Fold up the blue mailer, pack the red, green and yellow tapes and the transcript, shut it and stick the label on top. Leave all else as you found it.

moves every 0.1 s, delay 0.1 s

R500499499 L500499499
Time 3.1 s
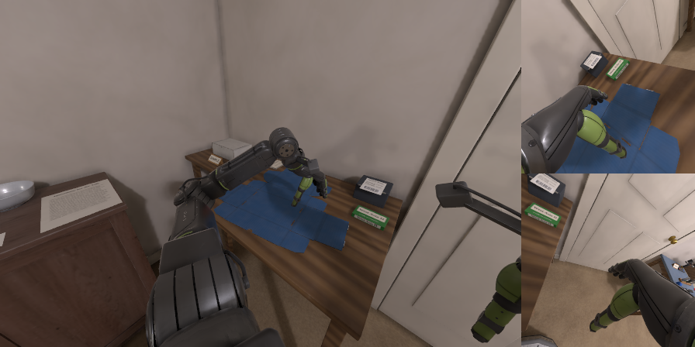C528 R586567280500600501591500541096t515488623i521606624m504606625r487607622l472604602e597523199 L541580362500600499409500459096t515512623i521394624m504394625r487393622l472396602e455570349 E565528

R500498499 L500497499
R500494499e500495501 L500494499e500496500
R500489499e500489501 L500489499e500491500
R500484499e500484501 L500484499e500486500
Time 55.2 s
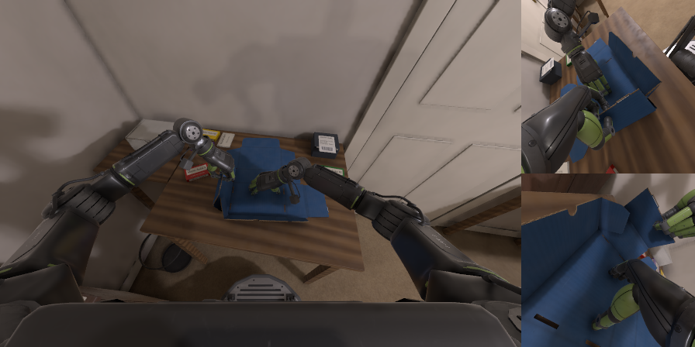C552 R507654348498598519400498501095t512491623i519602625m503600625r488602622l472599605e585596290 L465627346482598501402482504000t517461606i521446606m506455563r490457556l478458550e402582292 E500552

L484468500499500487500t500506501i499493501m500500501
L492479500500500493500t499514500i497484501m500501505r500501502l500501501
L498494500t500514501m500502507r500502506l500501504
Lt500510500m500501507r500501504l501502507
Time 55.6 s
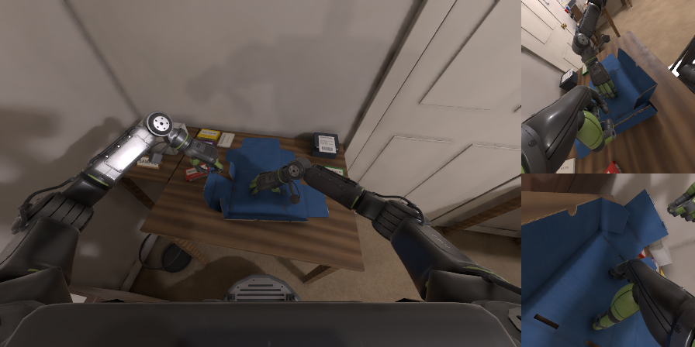C552 R507654348498598519400498501095t512490623i519601625m503600625r488602622l472599605e585596290 L458618346500600501400500504012t516471606i517433607m506456566r490458557l478458551e396580287 E500552

Lt500505500m500500506r500501507
R504511495 L504497499t499507500i499494500l500500502
R504501495 L516488496503500500500t498512510i498485514m500500503r500501504l500500502e499495502
R505489495498501499500i502500500m501501501l500502499 L528483493505500500500t499518517i498474518r500500502l500501502
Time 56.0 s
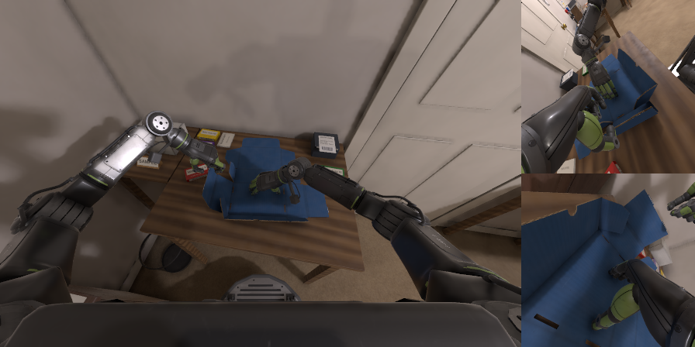C553 R507654348499598519400498501095t512491623i519602625m503601625r488602622l472599605e585596290 L458618346500600500400500504023t516480607i516426608m506457573r490460564l478460557e396580287 E500552

R507474494499508502500t502499501i502501500m501501501r500502500l500503498 L536490492506500500500t499527514i500474511
R509463493501514505500t500496499i501504499m500504500r500504500l500504498e525491493 L540502493506500500500
R510461492501517507500t500496499m500505500r500505500l500504498 L541511494506500500500t500513500
R510463493500517507500i500504499r500503500 L538517495505500500500t500505499
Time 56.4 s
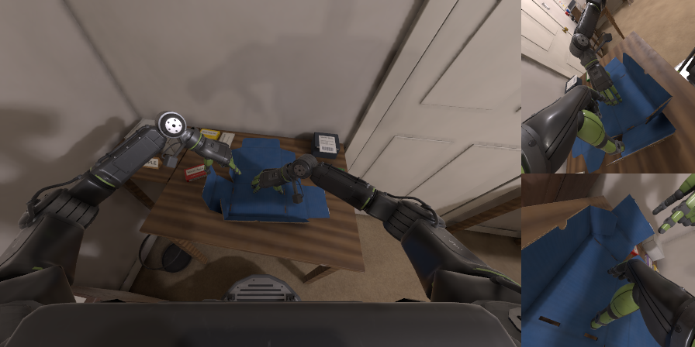C553 R510643344497598518401494515096t515490624i521603625m504604626r488605622l472601604e595592286 L475615342500599510400499504067t515509624i515398625m506457574r490460566l478461559e401582289 E500552

R511466492500517507500 L535522496505500499500
R512471490500517506500 L529521496505500499500
R515477485500517506500t500499500 L516511497
R517480480501516507500 Li500493498
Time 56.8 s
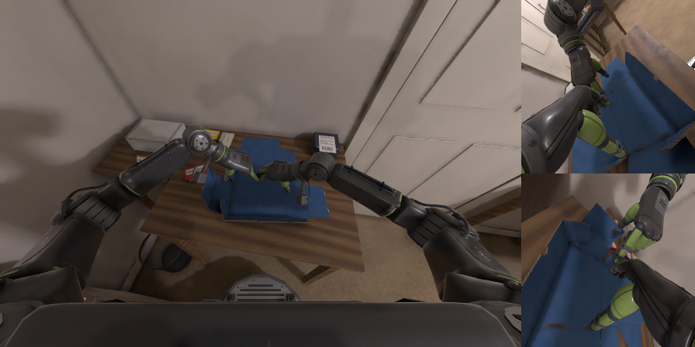C553 R514630341493598520408486538096t515488623i521603625m504607626r487607622l472604602e602591281 L488623341501599516400500504068t515512623i515401626m506457574r490460566l478461559e406587290 E500552

R522487476501516507500 L500499499501500500500i500492497
R524493475500517506500 L499499499i500495498
R526496473500517506500 Li500498499
R526499472500517506500
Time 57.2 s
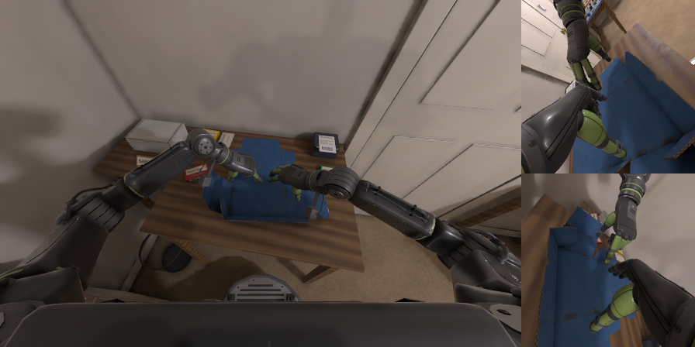C553 R525624331488596524425475562096t515488623i521606624m504607626r487607622l472604602e614592262 L489624341501598518400500504071t515512623i515397624m506457574r490460566l478461559e406587290 E500552

R523503471500517506500 Li500497499
R518508471500517507500
R514514471500517506500
R510516473501515505500
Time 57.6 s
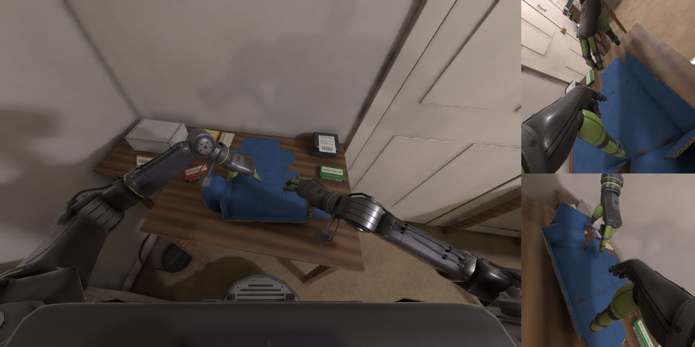C553 R533625320484595528444469577096t515488623i521606624m504607626r487607622l472604602e619592247 L489624341501598517400500504071t515512623i515396624m506457574r490460566l478461559e406587291 E500552

R504510485501508503500
R501503495
hold
hold
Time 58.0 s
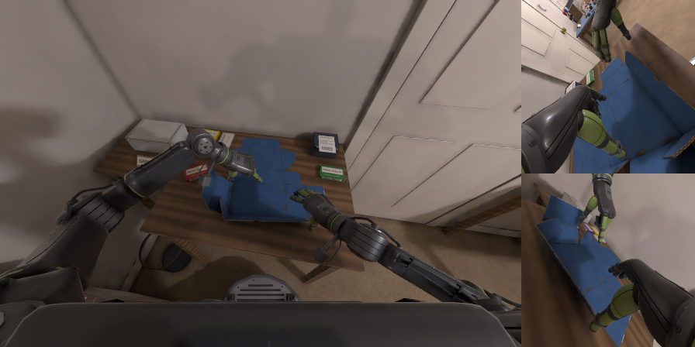C553 R536630313484594531457465583096t515488623i521606624m504607626r487607622l472604602e618595235 L489624342501598517400500504071t515513623i515395624m506457574r490460566l478461559e407587291 E500552

hold
hold
R499500498 L499499498
L498499497
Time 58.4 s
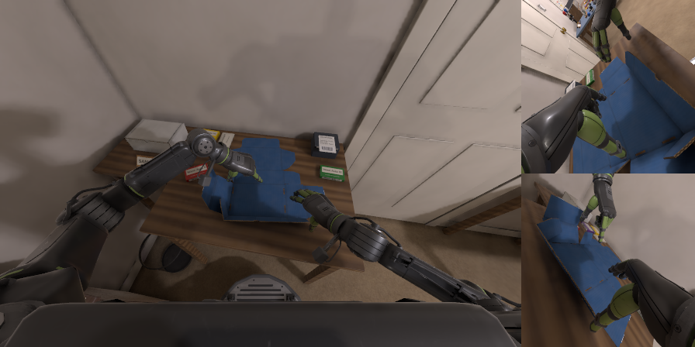C553 R536630313484594531457465583096t515488623i521606624m504607626r487607622l472604602e618595235 L489624341501598518400500504071t515513623i515395624m506457574r490460566l478461559e406587291 E500552

hold
R499499499
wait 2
Rm500499500
Ri498500500m500482499r500492501l500499501
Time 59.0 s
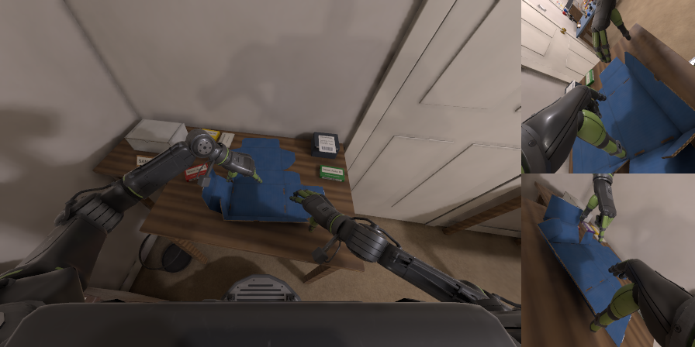C553 R536630313484594530456466583096t515488623i521606624m504607626r487607622l472604602e618595235 L489624341501598517400500504071t515513623i515395624m506457574r490460566l478461559e406587290 E500552

Ri496500500m500456487r500462496l501480507
Ri495499500m502444463r502437470l505449498
Rm502461455r502447450l507438471
Ri498500500m502483468r502475452l505460452
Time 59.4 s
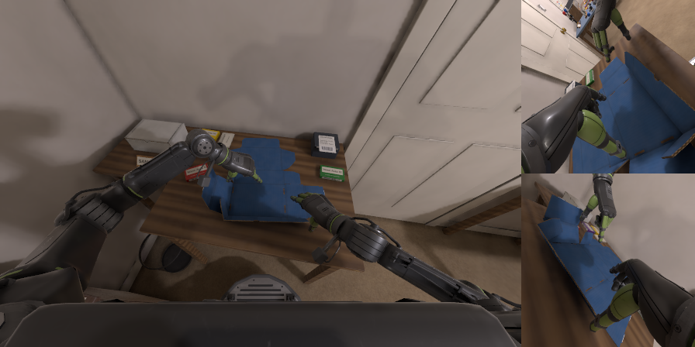C553 R536630313484594530456466583076t515488623i516606624m505552600r488552605l475564607e618595235 L489624341501598517400500504071t515513623i515395624m506457574r490460566l478461559e406587290 E500552

Rm501496488r501496474l502487464
Rm500498493
Rl501500498
Rr500500499l501500498 Lm500500501
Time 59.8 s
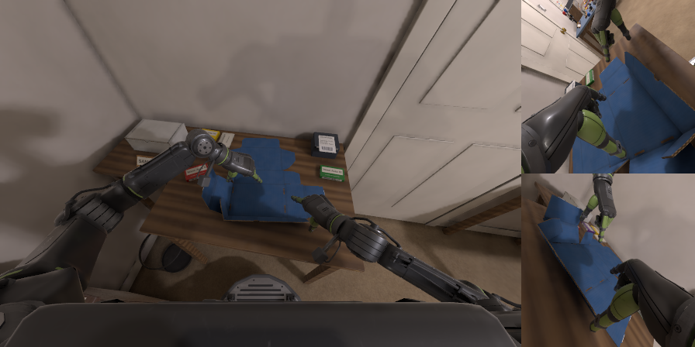C553 R536630313484594530456466583072t515488623i515606624m506544576r490540567l479538563e618595235 L489624341501598517400500504071t515513623i515395624m506457574r490460566l478461559e406587290 E500552

Li502499500m499499511r500500503l501500501
Rl500500498 Li504499500m498489532r499499525l502502515
Li505499500m498460546r497474550l499491538
Rl500500499 Lm499441536r497445550l493460546
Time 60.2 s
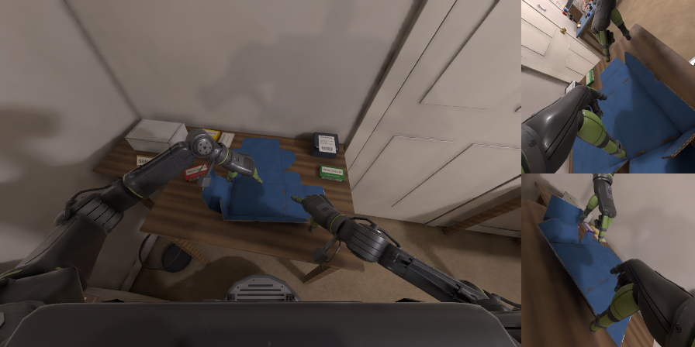C553 R536630313484594530456466583072t515488623i515606624m506543574r490540566l479538561e618595235 L489624341501598517400500504074t515513623i518395624m505452598r490461582l480463569e406587290 E500552

Rl500501499 Lm500450516r499442528l491435526
Lm500477502r500459505
Rl500501499 Lm500491500r501484498l499473493
Lr500492499l501492496
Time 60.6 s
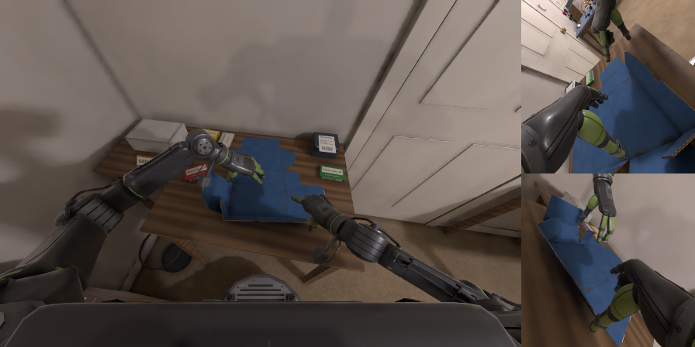C553 R536630313484594530456466583072t515487623i515606624m506543574r490540566l479539560e618595235 L489624341501598517400500504096t515512623i521396625m504397625r488398622l471401605e406587290 E500552

R499500499t500512502i500489502 L500505500t500497501i500501500m500502500r500501500l501500500
R499503499i500489502 L501515501t500485504i500507502m500507500
R499505498t500513501i500488501 L502522502t500496501i500501500m500501500
R500506498t500509496 L503524503t500484503i500507501m500504500
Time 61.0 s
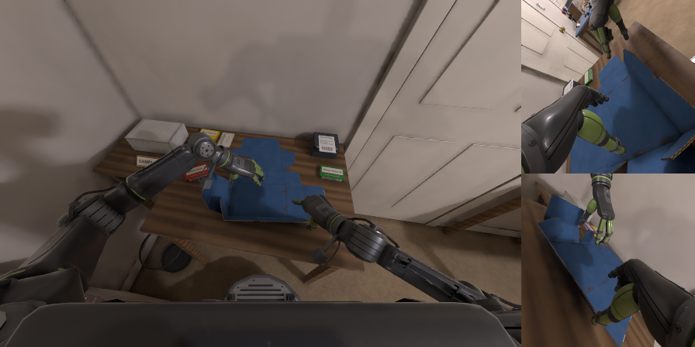C553 R536631313484594530456466583054t515498625i515593627m506543574r490540566l478539560e618595235 L489628342501598517400500504089t515505625i521403627m504399625r488398622l472399604e407589290 E500552

R500506498t500507494i500498498 L503525502t500504499i500496499m500499500
R499505498t500503495i500497494 L502524502t500495501i500496499m500503500
R499505498t500501497i500498495 L502524502t500508498i501492498m500499500
R499505499t500503499i500499501 L502523503
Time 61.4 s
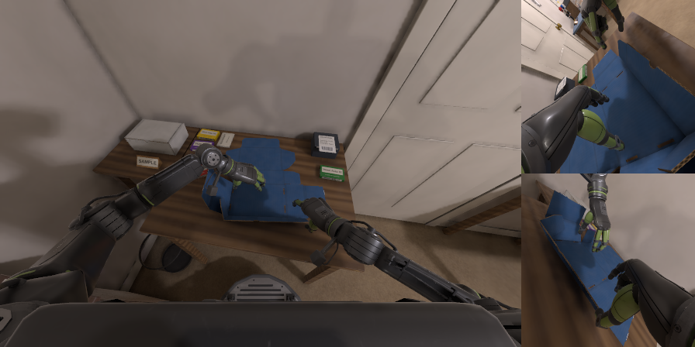C553 R536634312484594530456466583043t515507619i515587622m506543574r490540566l478539560e617596233 L491641343501599517400500504086t515501626i521401626m504400625r488398622l472399604e411594288 E500552

R499505499t499500500i500500499 L502524503
R500505498i500499497 L502524502500501500500
R500511501500501500500t498499500 L502521501
R500519507t499499499 L501516500
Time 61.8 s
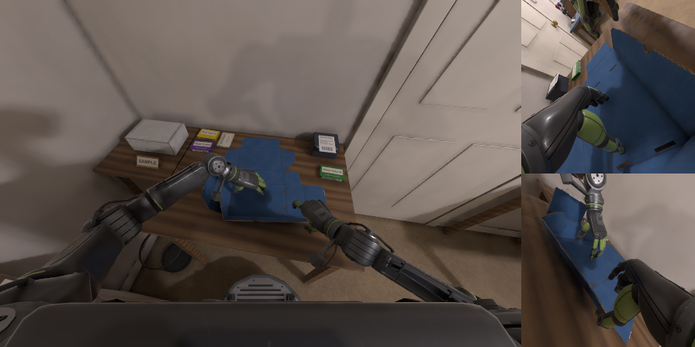C553 R536638313484594530457466584042t514507619i515586620m506543574r490540566l478539560e616598232 L492651345501599517400500505093t515507624i521399626m504399625r488398622l472399604e414597288 E500552

R499525510t501500500 L499513499
R500527511 L499512500
R500521509t501500500 L498514499
R500510505 L499514499i499500500
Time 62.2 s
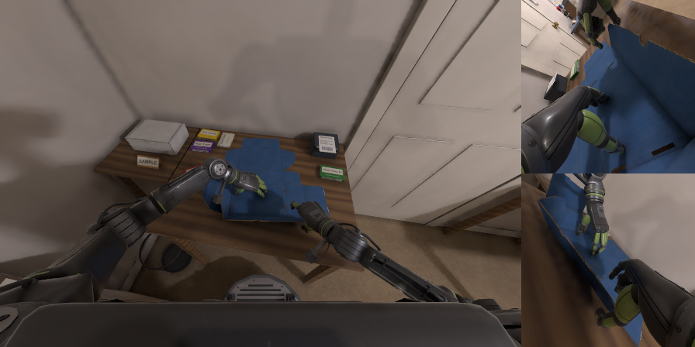C552 R536648317484594530457466584043t515507619i515587620m506543574r490540566l478539560e613601233 L493654346503598518400503505094t515508624i522399626m504399625r488398622l472399604e416598288 E500552

hold
hold
Li500500499
Lt501498501
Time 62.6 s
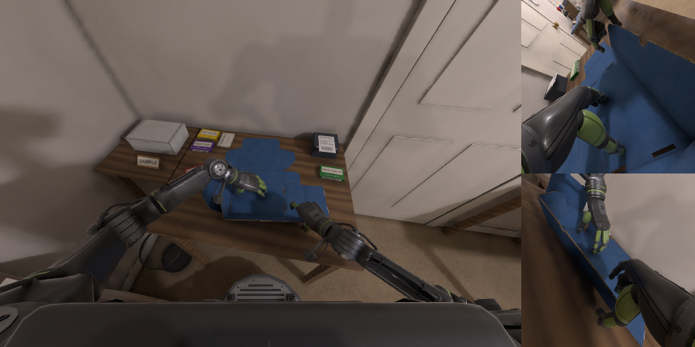C552 R536649318484594531457465583043t515507619i515587620m506543574r490540566l478539560e611603234 L493654346503598518400503505095t514509624i521398625m504399625r488398622l472399604e416599288 E500552

hold
R500500503 Lm500499500
R501500504 Lt502497501
Li500501501
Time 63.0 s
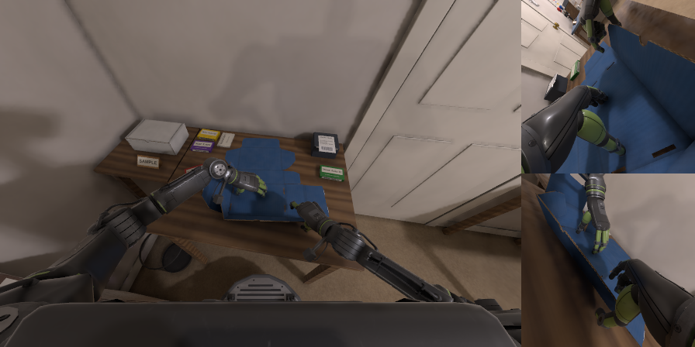C552 R536649319484594531457465583043t515507619i515587620m506543574r490540566l478539560e611603234 L493654346504598518400503505095t514509624i521398624m504400625r488398622l472399604e416599288 E500552

R500500502 Lm500498500
Lt502497501i500502501
hold
R500499507
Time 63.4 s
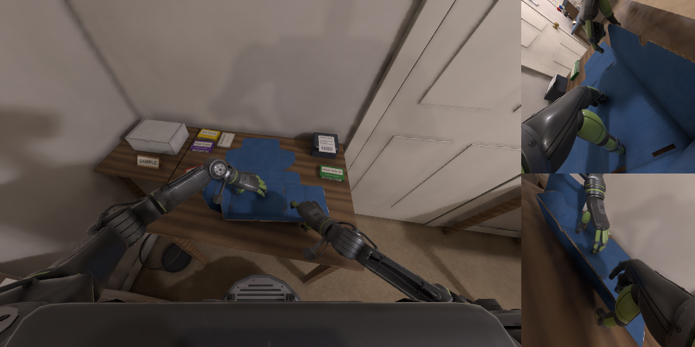C552 R536649319484594531457465583043t515507619i515587620m506543574r490540566l478539560e611603234 L493654346504598518400503505095t515508624i521398625m504399625r488398622l472399604e416599288 E500552

R501498517 Lt502497501
R502497524 Li501503501
R502497525 Lm499499500
R500497524 Lt502496500m499500500
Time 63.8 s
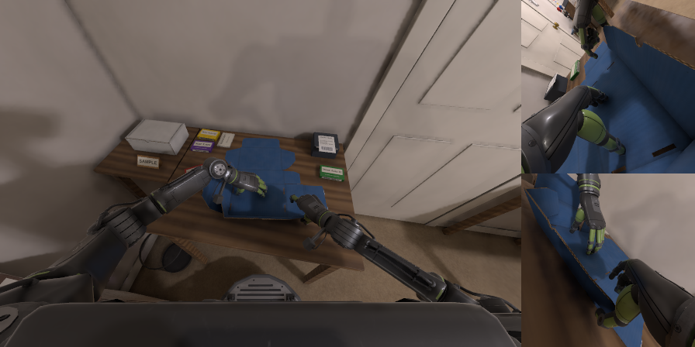C552 R537648326484594531457465583043t515507619i515587620m506543574r490540566l478539560e611603239 L493654346504598518400503505095t515508624i521398625m504398625r488398622l472399604e416599288 E500552

R497496525 Lm500501500
R493494526 Li500503501
R488490525 Lt502495501
R482486521500501500500 Li500504501
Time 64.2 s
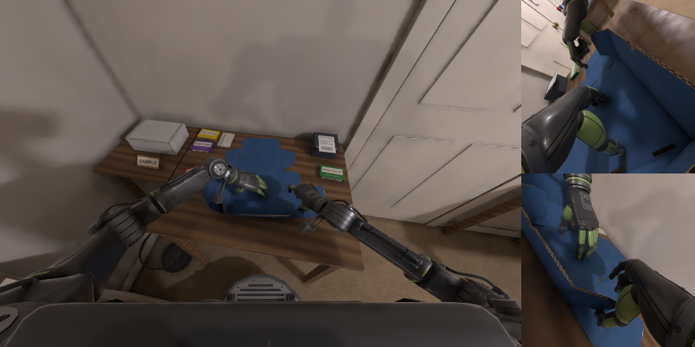C552 R535646337484594531457466584044t516506619i515587620m506543574r490540566l478539560e609603249 L493654346503598518400502505096t515509623i521398625m504399625r488398622l472399604e416599288 E500552

R476484515500505500500 Lt502494502
R472486510500509500500e469520512 Li500504501
R472491507500512500500t500501500 Lt502493502
R473497502500512500500
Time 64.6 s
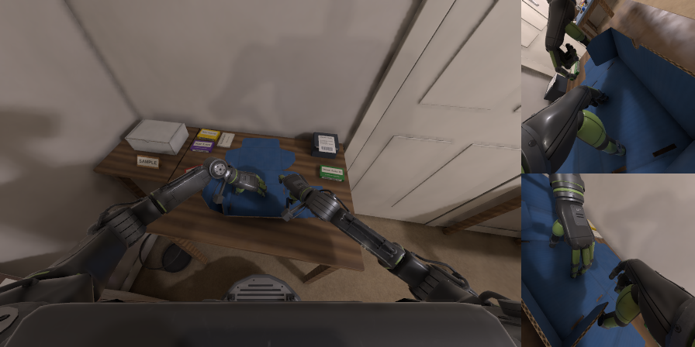C552 R523640343488594532468466588043t514507619i515587620m506543574r490540566l478539560e595612257 L493654346503598518400502505096t515509624i521398625m504399625r488398622l472399604e416599288 E500552

R475501495500510500500 Lt502493502i500505501
R478503490500506500500t501501500
R482503487500503500500
R487503486 Lt502493502
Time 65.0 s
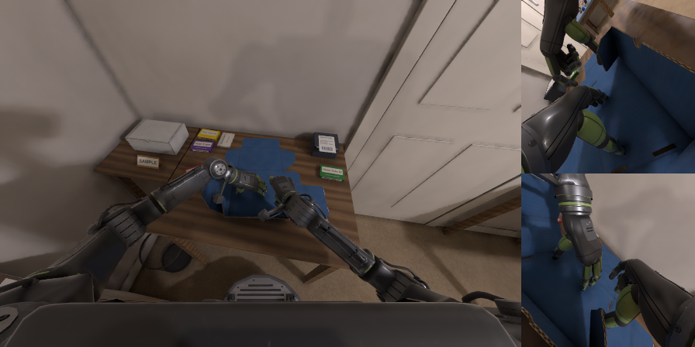C552 R514640340491594533477466591042t514508619i515587620m506543574r490540566l478539560e584618255 L493654346503598518400502505095t515508624i521398625m504399625r488398622l472399604e416598288 E500552

R490503487500499500500 Li500506501
R494502490500498500500t502500500 Lt502492502
R497500495 Li499507502
R502500502t502499500
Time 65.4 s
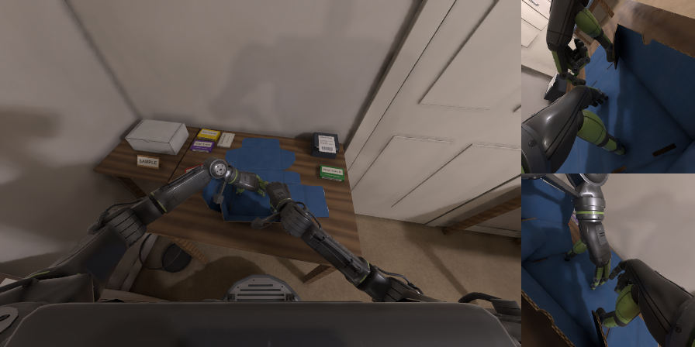C552 R510641334491594533475465591042t515508619i515587620m506543574r490540566l478539560e581620251 L493654346503598518400502505095t515508624i521398625m504399625r488398622l472399604e416599288 E500552

R508499512t501499500
R515497517499498500500 Lt502492502
R520495515500494500500t500499500 Li500508502
R524494510500491500500
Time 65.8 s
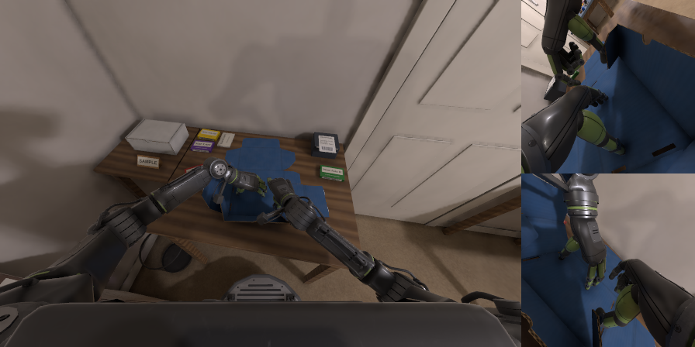C552 R514640339490594533473466590042t516507619i515587620m506543574r490540566l478539560e584618254 L493654346503598518400502505095t515508624i521398625m504399625r488398622l472399604e416599288 E500552

R527495503500488500500
R528497496500487500500t499500500e546470502 Li500508502
R527501492500487500500e543468498 Lt502491502
R523504497498486500500t500504494i500495492
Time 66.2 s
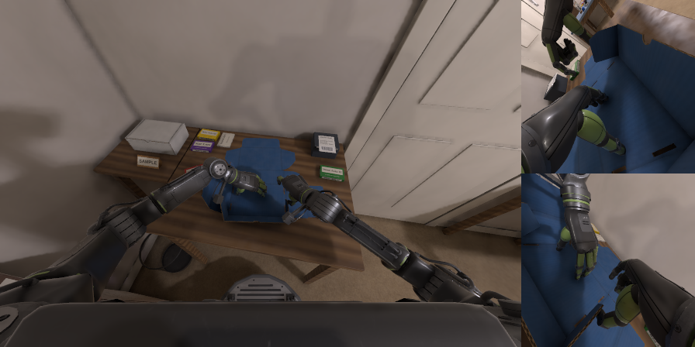C552 R526638338485594531457466583043t515507619i515587620m506543574r490540566l478539560e601608256 L493654346503598518400502505095t515508624i521398625m504399625r488398622l472399604e416599288 E500552

R518506514497485498500t500505492 Li500509502
R516508527496484497500t500505492i500495492
R516508531495484497500t500504495i500498498
R516507531495485496500t500506500i500493499m500500499r500501499l501500499
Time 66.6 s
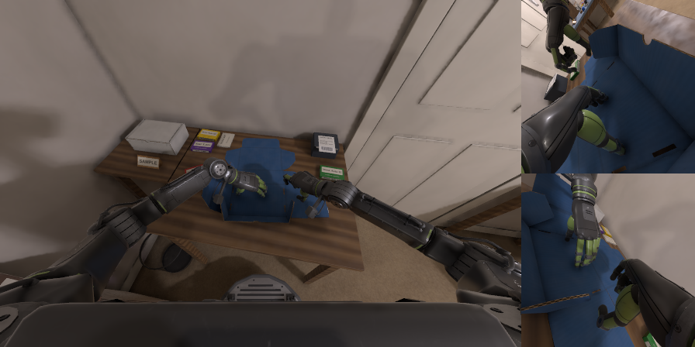C552 R534642346482596521435472571033t515513610i515580610m506543574r490540566l478539560e614589269 L493654346503598518400503505095t515508624i521398625m504399625r488398622l472399604e416599288 E500552

R515506531495486496500t500501500i500499500m501500500l501500500e495476534 Lt502490502
R512505530496486496500t500505500i501494498m500500499r500500498l500500499e487493525
R508506527501485496500t501510498i502491497m500500497r500500497l500500497
R507506526505485496500t501512498i502489496r500500497 Li499509502
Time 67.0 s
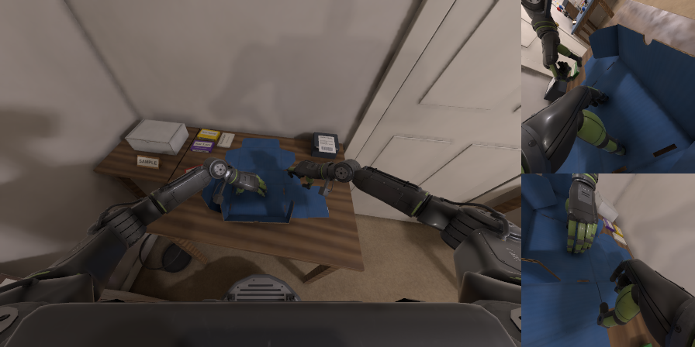C552 R540645359485598514420479556023t515520610i516573609m506543573r490540564l479539558e609584281 L493654346503598518400503505095t515509624i521398625m504399625r488398622l472399604e416599288 E500552

R507506527507485496500t500495498i499506499m500500502r500500502l500500501 Lt502489502
R505508526508485495500m500500503r500500502l500500502
R502517520506488496500t500491499r500500502
R500526515504492497500r500500501l500500501
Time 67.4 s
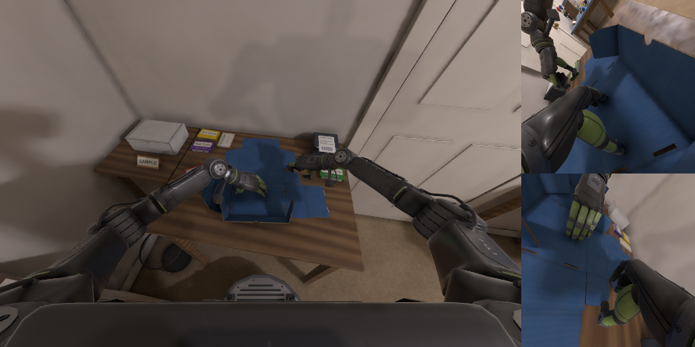C552 R543649369487597520409480536030t515516608i516578608m506543574r490540565l478539559e599588287 L493654346503598518400502506095t515509624i521398625m504399625r488398622l472399604e416599288 E500552

R499525508502496498500 Lt502488502i500510501
R498516502501499499500
R496507500 Lt502488503
R494502500 Li499511502
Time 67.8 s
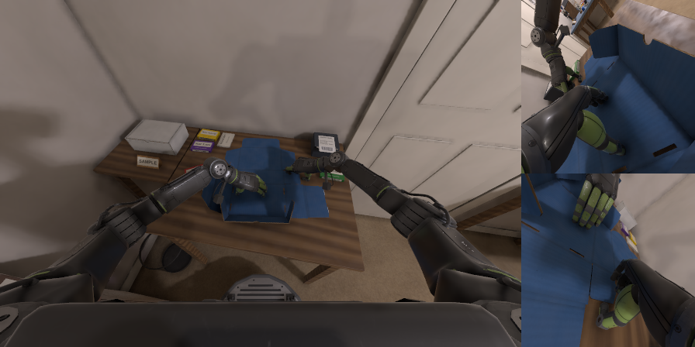C552 R542657371488597522407481532031t516515607i516579608m506543574r490540566l478539559e593591289 L493654346503598518400502505095t515509624i521398624m504399625r488398622l472399604e416599288 E500552

R493501501 Lt502487503i499511503
R493500501 Li499511503
R493501500
R494501500
